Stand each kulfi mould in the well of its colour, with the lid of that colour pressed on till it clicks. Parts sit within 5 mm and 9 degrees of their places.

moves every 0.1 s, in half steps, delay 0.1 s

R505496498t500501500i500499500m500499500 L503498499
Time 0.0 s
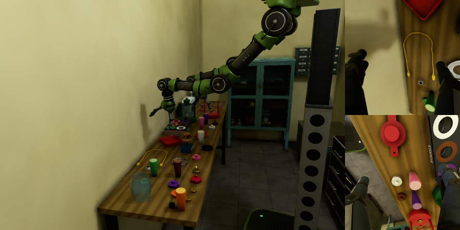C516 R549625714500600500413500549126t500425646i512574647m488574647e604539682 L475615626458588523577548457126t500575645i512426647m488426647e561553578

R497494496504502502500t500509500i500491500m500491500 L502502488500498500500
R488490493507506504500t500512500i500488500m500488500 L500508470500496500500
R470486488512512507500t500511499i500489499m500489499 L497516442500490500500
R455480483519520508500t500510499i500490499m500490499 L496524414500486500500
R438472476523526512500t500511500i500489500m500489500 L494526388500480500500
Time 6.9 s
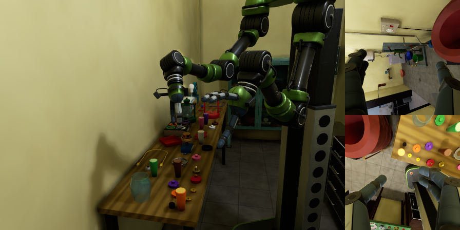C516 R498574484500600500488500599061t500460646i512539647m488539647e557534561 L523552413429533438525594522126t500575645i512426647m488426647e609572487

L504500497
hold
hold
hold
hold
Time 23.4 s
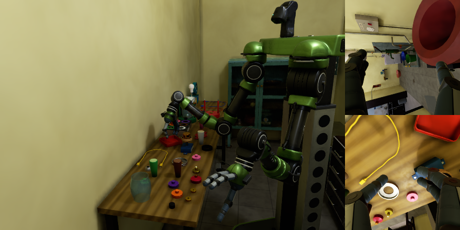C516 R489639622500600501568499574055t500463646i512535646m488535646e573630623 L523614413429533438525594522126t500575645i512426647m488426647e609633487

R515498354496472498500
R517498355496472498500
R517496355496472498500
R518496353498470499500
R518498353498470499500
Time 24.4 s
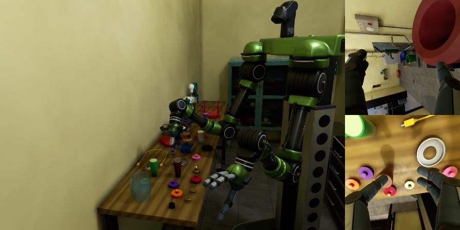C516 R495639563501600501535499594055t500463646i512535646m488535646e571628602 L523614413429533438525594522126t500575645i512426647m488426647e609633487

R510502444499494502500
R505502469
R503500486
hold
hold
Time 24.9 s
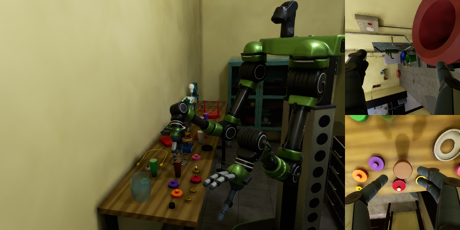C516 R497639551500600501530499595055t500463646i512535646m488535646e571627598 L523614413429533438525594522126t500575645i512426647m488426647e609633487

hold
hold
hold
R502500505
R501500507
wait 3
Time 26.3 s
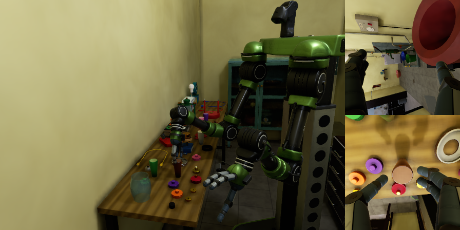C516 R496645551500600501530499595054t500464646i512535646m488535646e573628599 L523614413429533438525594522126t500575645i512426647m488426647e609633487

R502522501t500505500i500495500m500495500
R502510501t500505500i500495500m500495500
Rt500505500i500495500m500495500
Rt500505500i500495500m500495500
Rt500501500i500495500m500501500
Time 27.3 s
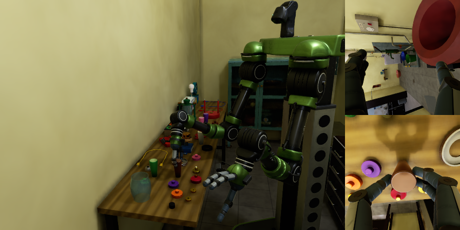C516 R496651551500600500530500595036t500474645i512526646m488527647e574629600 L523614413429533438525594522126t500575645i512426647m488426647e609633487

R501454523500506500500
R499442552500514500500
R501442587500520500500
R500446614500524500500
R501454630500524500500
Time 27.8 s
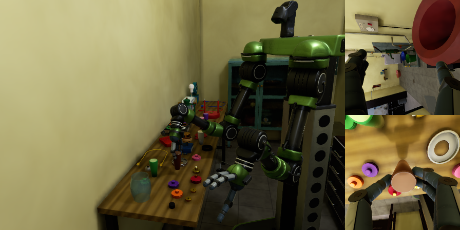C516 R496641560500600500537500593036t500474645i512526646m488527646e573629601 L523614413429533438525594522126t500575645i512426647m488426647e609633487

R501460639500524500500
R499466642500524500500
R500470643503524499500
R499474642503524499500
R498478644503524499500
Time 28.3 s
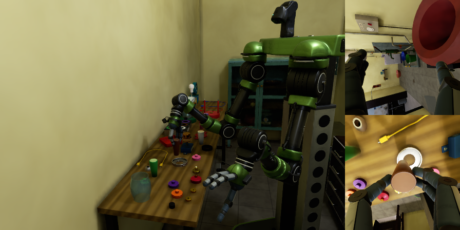C516 R496634588500600500552500585036t500474645i512526646m488527646e574630611 L523614413429533438525594522126t500575645i512426647m488426647e609633487

R497482646500526500500
R495486645500526500500
R498490644500526500500
R498492644502526501500
R502496644502526501500
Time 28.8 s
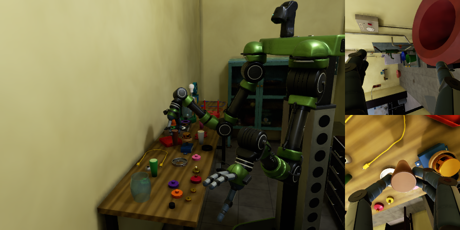C516 R495631617500600499567500574036t500474645i512526646m488527646e573630621 L523614413429533438525594522126t500575645i512426647m488426647e609633487

R507498644502526501500
R511500644501526498500
R516500644501526498500
R518500644500526500500
R524500642502528501500
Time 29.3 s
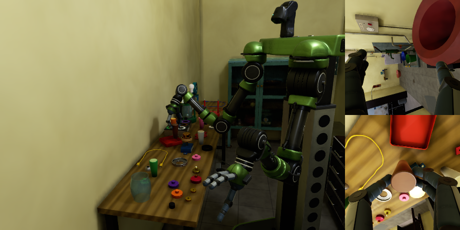C516 R496631646501600499579500561036t500474645i512526646m488527646e573629631 L523614413429533438525594522126t500575645i512426647m488426647e609633487

R526500641502528501500
R528498642502528501500
R528498642502526501500
R528496642502526501500
R527496639501528498500
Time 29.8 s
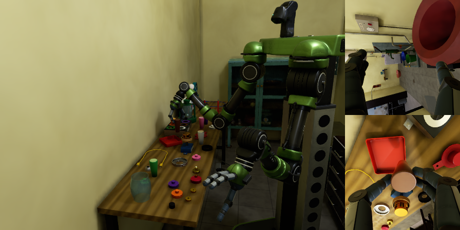C516 R501631675500600499590500545036t500474645i512526646m488527646e574626643 L523614413429533438525594522126t500575645i512426647m488426647e609633487

R526494641501528498500
R526492641503526499500
R527490639502522501500
R530490639502518501500
R532492635502514501500
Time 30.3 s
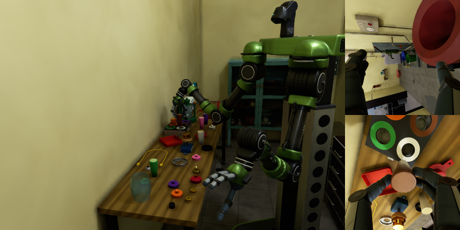C516 R505631704500600499596500528036t500474645i512526646m488527646e574621656 L523614413429533438525594522126t500575645i512426647m488426647e609633487

R536494624
R534494607502506501500
R530496584
R524496561
R518496539
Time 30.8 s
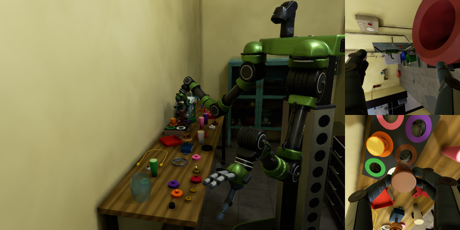C516 R512630727500600500597500522036t500474645i512526646m488527646e575613668 L523614413429533438525594522126t500575645i512426647m488426647e609633487

hold
R505496507
hold
hold
hold
hold
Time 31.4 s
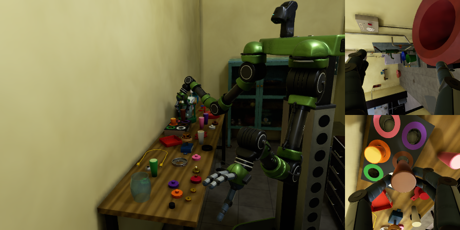C516 R513630731500600500598500522036t500474645i512526646m488527646e575611671 L523614413429533438525594522126t500575645i512426647m488426647e609633487

hold
R503496495
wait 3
R502498496
hold
hold
R503516499
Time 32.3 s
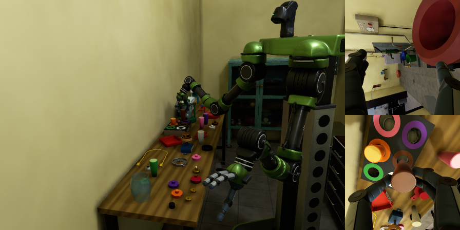C516 R513630730500600500598500522036t500474645i512526646m488527646e575612671 L523614413429533438525594522126t500575645i512426647m488426647e609633487

R503536499
R503560499
R503572499
R503574499
R503566499
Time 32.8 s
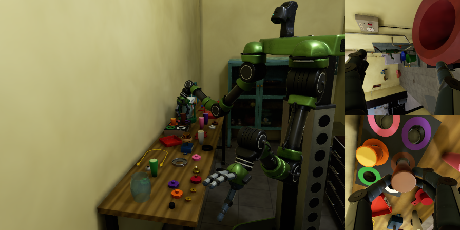C516 R513638730500600500598500522036t500474645i512526646m488527646e577614669 L523614413429533438525594522126t500575645i512426647m488426647e609633487

R501550498
R502538496t500507499i500494499m500494499
R501520498t500502500i500498500m500498500
Rt500499500i500501500m500501500
R503500499t500498500i500502500m500502500
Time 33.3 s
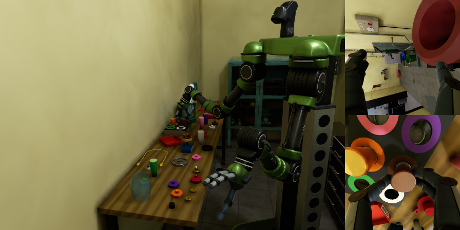C516 R513649730500600500598500522037t500473646i512527647m488527647e578617667 L523614413429533438525594522126t500575645i512426647m488426647e609633487

Rt500497500i500503500m500503500
Rt500496500i500504500m500504500
Rt500493500i500507500m500506500
Rt500494500
Rm500504500
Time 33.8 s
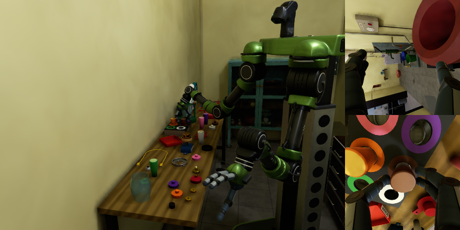C516 R513649730500600500598500522049t500466646i512533647m488533647e578617666 L523614413429533438525594522126t500575645i512426647m488426647e609633487

hold
Rt500499500
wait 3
R502480496
R500460491500498500500
R496436469500492500500
R491426441500484500500
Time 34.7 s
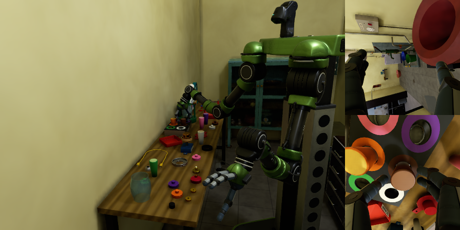C516 R513647730500600500597500522054t500464646i512535647m488535647e578616667 L523614413429533438525594522126t500575645i512426647m488426647e609633487

R484426407500478500500
R478438384500476500500
R472454369500476500500
R469466363500476500500
R466478359500476500500
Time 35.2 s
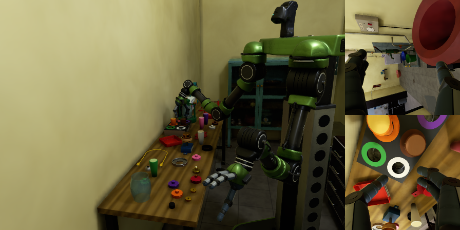C516 R509634713500600501594500535054t500464646i512535647m488535647e576619661 L523614413429533438525594522126t500575645i512426647m488426647e609633487

R465486359498476499500
R462492359498476499500
R461496361498478499500
R459500360498478499500
R461502361497478501500
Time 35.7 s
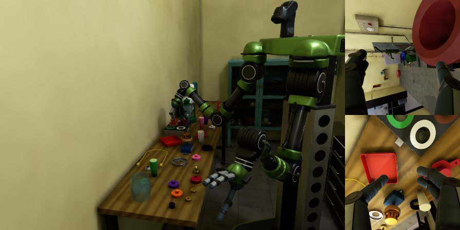C516 R501631684500600501586499550054t500464646i512535647m488535647e573624649 L523614413429533438525594522126t500575645i512426647m488426647e609633487

R459504360499478502500
R461504361499478502500
R459506360500478500500
R461506361498478499500
R461506361498478499500
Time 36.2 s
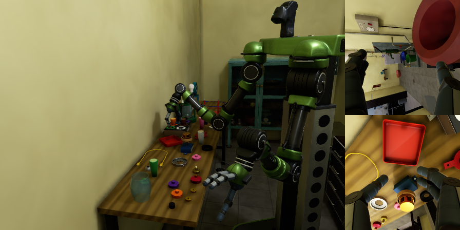C516 R493632656500600501578499563054t500464646i512535647m488535647e570626637 L523614413429533438525594522126t500575645i512426647m488426647e609633487

R461506361497476501500
R461508361499476502500
R461508361499476502500
R464508360500478500500
R464506360498478499500
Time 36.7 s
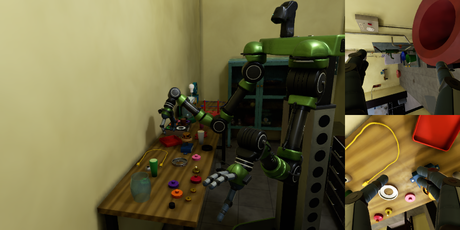C516 R485634628500600501566499575054t500464646i512535647m488535647e567626626 L523614413429533438525594522126t500575645i512426647m488426647e609633487

R464508360497476501500
R464508360497476501500
R464508360499474502500
R464508360499474502500
R464508360499474502500
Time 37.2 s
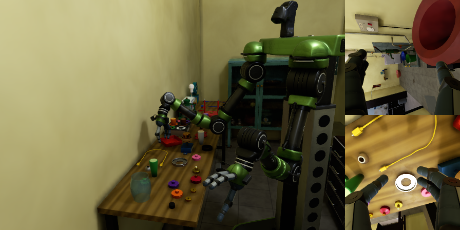C516 R477636599501600500553499585054t500464646i512535647m488535647e561623616 L523614413429533438525594522126t500575645i512426647m488426647e609633487

R464508360499474502500
R464508363500474500500
R465508370499476502500
R469508384497480501500
R475506403497484501500
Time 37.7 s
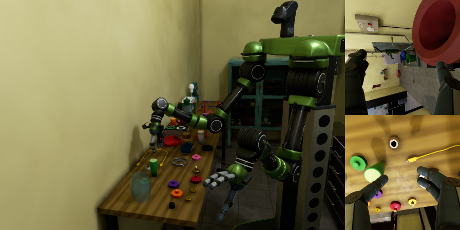C516 R469638571501600501536499593054t500464646i512535647m488535647e553616604 L523614413429533438525594522126t500575645i512426647m488426647e609633487

R481504426
R487502448
R494500469
hold
hold
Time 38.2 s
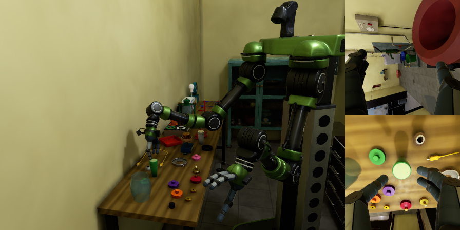C516 R465639555501600500530500595054t500464646i512535647m488535647e548610597 L523614413429533438525594522126t500575645i512426647m488426647e609633487

hold
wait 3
R502500505
hold
hold
hold
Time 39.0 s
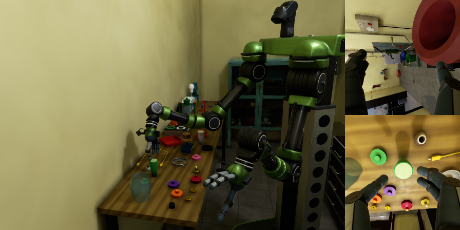C516 R464639555500600500530500595054t500464646i512535647m488535647e548610596 L523614413429533438525594522126t500575645i512426647m488426647e609633487

R501498503
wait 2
R503512504
R504528502
R504546502
R502554501t500504500i500496500m500496500
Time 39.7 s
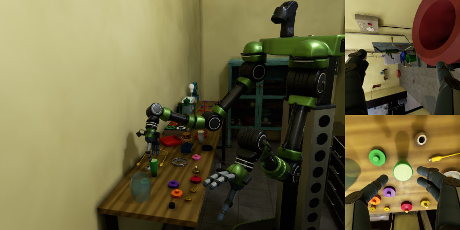C516 R464642555500600500530500595054t500464646i512535647m488535647e549611597 L523614413429533438525594522126t500575645i512426647m488426647e609633487

R502550501t500505500i500495500m500495500
R501538503t500505500i500495500m500495500
R501522503t500505500i500495500m500495500
Rt500505500i500495500m500495500
Rt500505500i500495500m500495500
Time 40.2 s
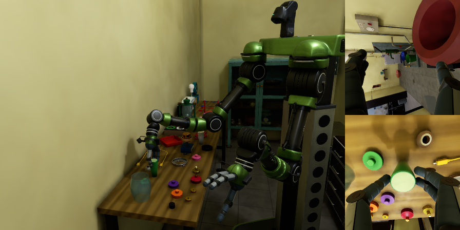C516 R464650555500600500530500595042t500470646i512529647m488529647e551612597 L523614413429533438525594522126t500575645i512426647m488426647e609633487

R504498502t500505500i500495500m500495500
Rt500500499i500495500m500499500
Rt500502499i500499499m500498499
Rt500507498i500497499m500495499
Rt500511497i500495498m500493498
R502488501t500508498i500495499m500494499
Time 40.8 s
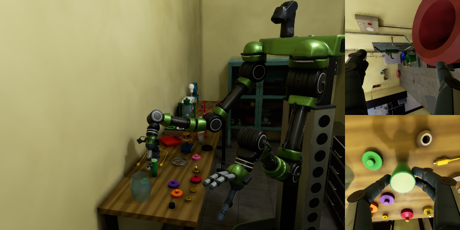C516 R464651555500600500530500595038t500471645i512525647m488527647e551613597 L523614413429533438525594522126t500575645i512426647m488426647e609633487

R501472503
R503448515502502501500
R505428537500504500500
R511418565500508500500
R515420594500510500500t500508498i500493498m500492498
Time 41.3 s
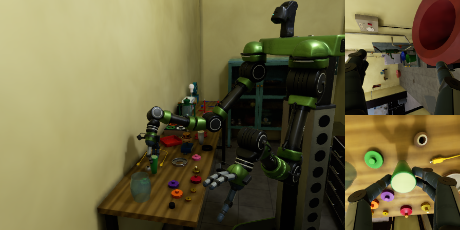C516 R465644557500600500531500595036t500473645i512526647m488528647e550612598 L523614413429533438525594522126t500575645i512426647m488426647e609633487

R520432615500512500500t500509498m500491498
R521446629500514500500i500492498
R521458634500516500500
R521466638501518498500
R523474639501518498500i500493498
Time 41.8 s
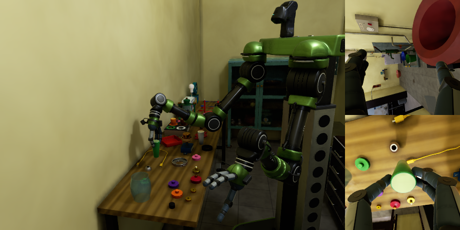C516 R467632576499600500538500593036t500473645i512525646m488527647e551615607 L523614413429533438525594522126t500575645i512426647m488426647e609633487

R523480639501518498500
R522484641500518500500
R522488641500518500500
R522490641500520500500
R523492639501520498500
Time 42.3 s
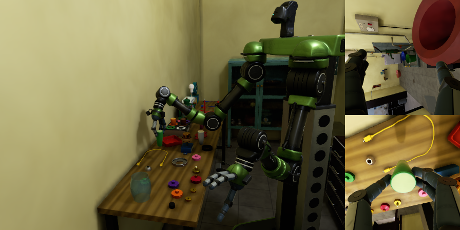C516 R472627607500600500550501587036t500473645i512525646m488527647e554618619 L523614413429533438525594522126t500575645i512426647m488426647e609633487

R523494639503520499500
R523496639503520499500
R522496641502520501500
R522498641500520500500
R522500641500520500500
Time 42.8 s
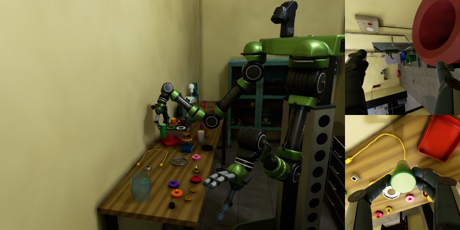C516 R476626636500600500562500579036t500473645i512525646m488527647e556618631 L523614413429533438525594522126t500575645i512426647m488426647e609633487

R523500639500518500500
R523502639502518501500
R523502639502520501500
R523502639502520501500
R523502639500520500500
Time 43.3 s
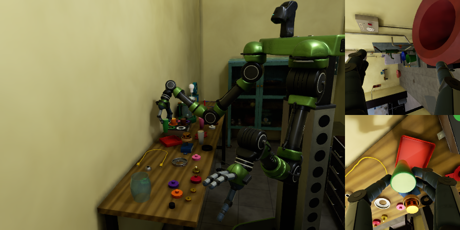C516 R480627664500600500572500570036t500473645i512525646m488527647e559617644 L523614413429533438525594522126t500575645i512426647m488426647e609633487

R523504639500520500500
R523506639501520498500
R524506638503520499500
R523504635502518501500
R521504622502516501500
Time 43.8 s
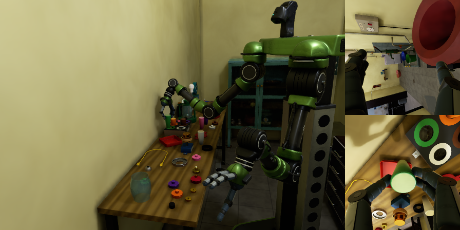C516 R484629693501600500581500559036t500473645i512525646m488527647e560611657 L523614413429533438525594522126t500575645i512426647m488426647e609633487

R518502607502512501500
R516502584502508501500
R512500563
R509500539
R506498519
